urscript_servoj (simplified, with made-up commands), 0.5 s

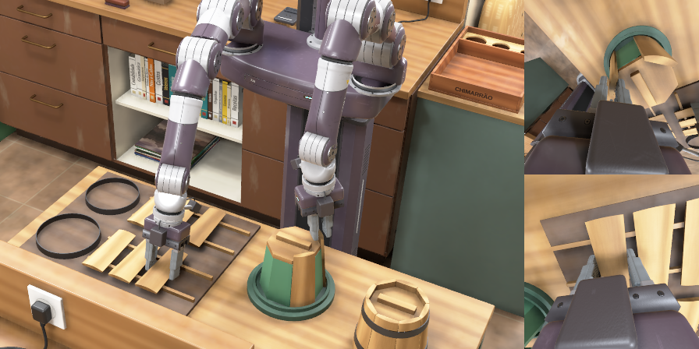R joints -13 75 13 56 -8 22 19, 605 -76 832, 24 0 -97, 1 -100 0, 53. L joints 4 46 6 104 -10 27 50, 448 236 959, -7 7 -99, 70 -70 -10, 18. Torso joints 814. Base. Camera 1797 761 2149, -72 -36 -59, -47 88 3
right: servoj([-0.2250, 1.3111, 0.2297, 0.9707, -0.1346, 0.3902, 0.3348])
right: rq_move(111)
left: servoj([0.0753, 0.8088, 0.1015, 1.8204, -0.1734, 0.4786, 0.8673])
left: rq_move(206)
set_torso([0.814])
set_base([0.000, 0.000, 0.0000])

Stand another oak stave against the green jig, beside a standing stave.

right: servoj([-0.2149, 1.0616, 0.2574, 1.1748, 0.0589, 0.5502, 0.4420])
right: rq_move(137)
left: servoj([0.0654, 0.6329, 0.1043, 1.9588, 0.2009, 0.4752, 0.4521])
left: rq_move(178)
set_base([0.000, 0.000, -0.0002])
